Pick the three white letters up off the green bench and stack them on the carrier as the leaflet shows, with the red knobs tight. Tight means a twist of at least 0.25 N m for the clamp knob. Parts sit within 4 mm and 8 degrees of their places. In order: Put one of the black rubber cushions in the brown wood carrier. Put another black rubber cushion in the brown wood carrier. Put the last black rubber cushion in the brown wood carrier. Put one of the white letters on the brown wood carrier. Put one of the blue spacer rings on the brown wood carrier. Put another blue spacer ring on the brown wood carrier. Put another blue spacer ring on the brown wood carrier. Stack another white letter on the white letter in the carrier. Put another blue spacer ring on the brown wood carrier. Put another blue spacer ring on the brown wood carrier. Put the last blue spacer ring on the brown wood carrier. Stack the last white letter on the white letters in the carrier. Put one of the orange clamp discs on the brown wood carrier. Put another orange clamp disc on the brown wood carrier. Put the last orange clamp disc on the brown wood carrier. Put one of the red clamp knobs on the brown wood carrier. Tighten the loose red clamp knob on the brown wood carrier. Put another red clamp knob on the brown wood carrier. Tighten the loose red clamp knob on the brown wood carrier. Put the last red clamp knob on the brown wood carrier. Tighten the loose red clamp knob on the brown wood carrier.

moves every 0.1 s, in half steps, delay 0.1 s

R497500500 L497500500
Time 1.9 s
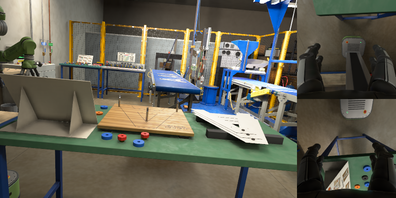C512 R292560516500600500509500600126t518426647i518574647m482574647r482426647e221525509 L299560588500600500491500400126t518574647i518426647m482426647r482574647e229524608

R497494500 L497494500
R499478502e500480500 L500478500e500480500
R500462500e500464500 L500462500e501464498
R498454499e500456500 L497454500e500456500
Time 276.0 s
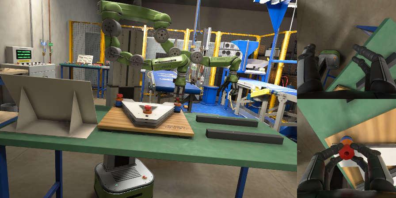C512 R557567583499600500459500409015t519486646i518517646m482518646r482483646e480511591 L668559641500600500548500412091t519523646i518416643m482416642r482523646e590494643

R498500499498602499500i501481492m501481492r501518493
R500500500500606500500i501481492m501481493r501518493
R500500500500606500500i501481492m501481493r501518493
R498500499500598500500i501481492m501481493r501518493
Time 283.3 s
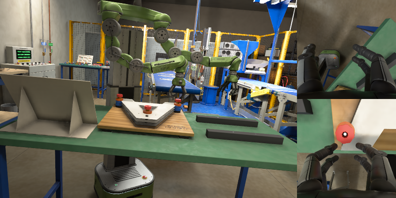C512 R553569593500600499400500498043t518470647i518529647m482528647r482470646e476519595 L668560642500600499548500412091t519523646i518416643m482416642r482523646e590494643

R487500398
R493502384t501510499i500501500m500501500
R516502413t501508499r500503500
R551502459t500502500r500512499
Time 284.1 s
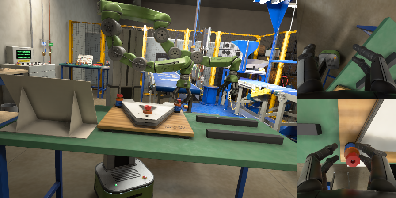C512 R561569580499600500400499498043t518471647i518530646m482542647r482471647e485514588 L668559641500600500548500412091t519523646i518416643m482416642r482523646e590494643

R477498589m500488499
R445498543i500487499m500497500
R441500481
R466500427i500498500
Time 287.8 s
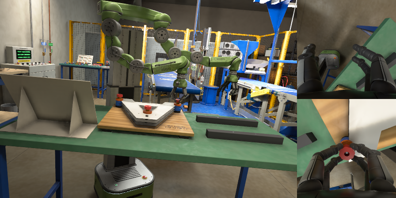C512 R557569583500600500410499543015t519485646i518516646m482519646r482485646e480519591 L668559641500600500548500412091t519523646i518416643m482416642r482523646e590494643

R496498502500552500500m500481493
R498496503500536500500
R499496502500530500500
R499496502501528498500
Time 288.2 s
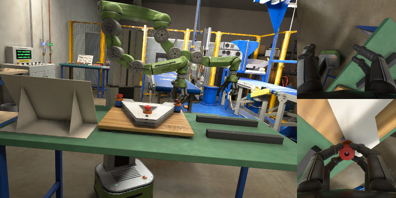C512 R556570582500600500432500573015t519485646i518515646m482519646r482485646e481520591 L668559641500600500548500412091t519523646i518416643m482416642r482523646e590494643

R496498502500492500500
hold
hold
R497498500
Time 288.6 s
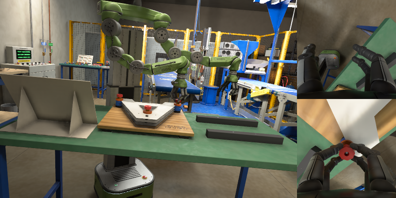C512 R556570583499600500430500571015t519485646i518516646m482518646r482484646e481520591 L668559642500600499548500412091t519523646i518416643m482416642r482523646e590494643

hold
Rt500506498i500491497m500491497r500509497
R497500500t500499500i500499500m500499500r500501500
Ri500501500m500501500r500499500
Rt500498500i500501500m500501500r500498500
R497494500t500498500i500502500m500502500r500498500
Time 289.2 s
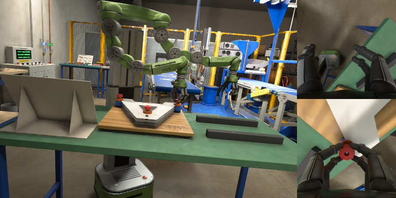C512 R556569583500600500431500572018t519483646i518517646m482519646r482483646e481520591 L668559642500600499548500412091t519523646i518416643m482416642r482523646e590494643

R497484500t500497500i500502500m500502500r500497500
R496464502t499491500i500509500m500509500r500490500
R493442502t499486501i500516500m500516500r500483500
R483426502t499482500i500520500m500518500r500482500
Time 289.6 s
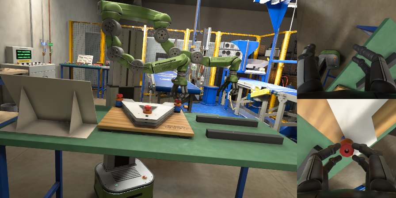C512 R556562583500600500431500572036t519474646i518526646m482528647r482473647e481517591 L668559641500600500548500412091t519523646i518416643m482416642r482523646e590494643

R466418504i500514500m500512500r500487500
R457420506500500500500t500492500
R454428507
R462444506
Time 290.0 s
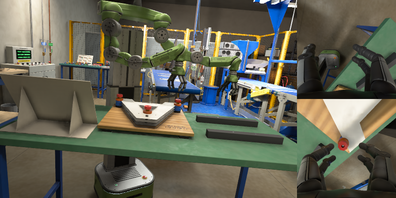C512 R550548583501600500431501573062t518461646i518539646m482539647r482461647e477512591 L668559642500600499548500412091t519523646i518416643m482416642r482523646e590494643

R473464504
R486480502
Re490464503
R497498500
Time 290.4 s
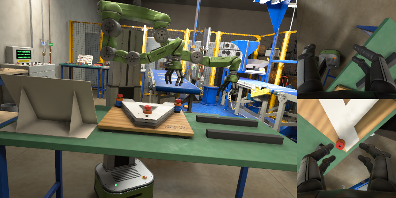C512 R545541584500600500431500573063t519460647i518540646m482539647r482461646e473506592 L668559642500600499548500412091t519523646i518416643m482416642r482523646e590494643

Re492476501
hold
Re492476501
Re492476501
R494498501
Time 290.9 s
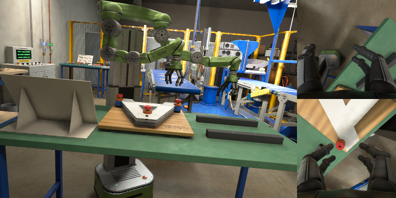C512 R545541584500600500431500573063t519460647i518540646m482539647r482461646e473506592 L668559641500600500548500412091t519523646i518416643m482416642r482523646e590494643

hold
R496500502
hold
hold
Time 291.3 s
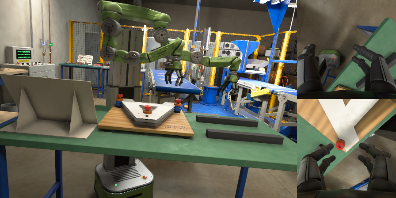C512 R545541584500600500431500573063t519460647i518540646m482539647r482461646e473506592 L668559641500600500548500412091t519523646i518416643m482416642r482523646e590494643

hold
hold
hold
hold
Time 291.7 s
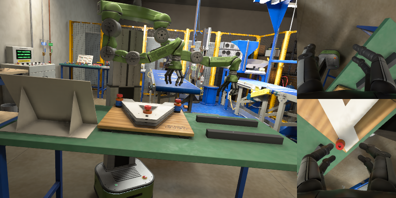C512 R545541584500600500431500573063t519460647i518540646m482539647r482461646e473506592 L668559641500600500548500412091t519523646i518416643m482416642r482523646e590494643

hold
hold
hold
hold
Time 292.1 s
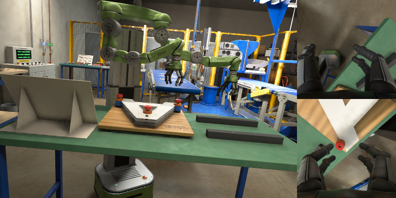C512 R545541584500600500431500573063t519460647i518540646m482539647r482461646e473506592 L668559641500600500548500412091t519523646i518416643m482416642r482523646e590494643

done
